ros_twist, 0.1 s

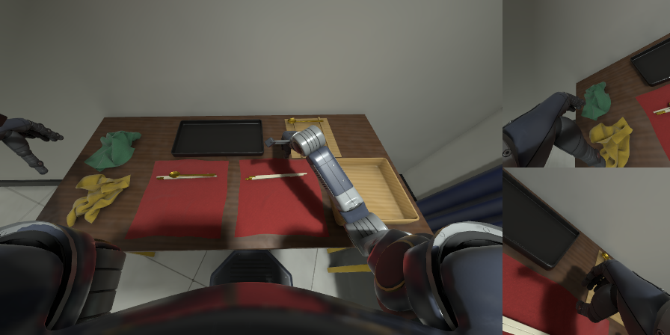R 535 -139 72, 4 0 -100, 100 2 4, 28, tips 15 25 124, 21 68 126, 4 68 125, -13 69 121, -27 71 110. L 382 549 263, 0 0 -100, -96 -30 0, 96, tips 15 12 123, 21 -106 124, 4 -106 125, -13 -107 122, -28 -104 102. Base. Head 0 57. Camera 102 2 624, 54 0 -84, 0 -100 0

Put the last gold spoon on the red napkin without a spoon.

right_twist: {linear: {x: 0.182, y: -0.121, z: 0.010}, angular: {x: -0.01, y: -0.09, z: 0.06}}
right_gripper: {position: 0.029}
right_thumb: {thumb_x: 0.000, thumb_y: 0.000, thumb_z: 0.000}
right_index: {index_x: 0.000, index_y: 0.000, index_z: 0.000}
right_middle: {middle_x: 0.000, middle_y: 0.000, middle_z: 0.000}
right_ring: {ring_x: 0.000, ring_y: 0.000, ring_z: 0.000}
right_little: {little_x: 0.000, little_y: 0.000, little_z: 0.000}
left_twist: {linear: {x: 0.000, y: 0.000, z: 0.000}, angular: {x: 0.00, y: 0.00, z: 0.00}}
left_gripper: {position: 0.096}
left_thumb: {thumb_x: 0.000, thumb_y: 0.000, thumb_z: 0.000}
left_index: {index_x: 0.000, index_y: 0.000, index_z: 0.000}
left_middle: {middle_x: 0.000, middle_y: 0.000, middle_z: 0.000}
left_ring: {ring_x: 0.000, ring_y: 0.000, ring_z: 0.000}
left_little: {little_x: 0.000, little_y: 0.000, little_z: 0.000}
cmd_vel: {linear: {x: 0.000, y: 0.000}, angular: {z: 0.00}}
head: {pan: 0.00, tilt: 0.00}
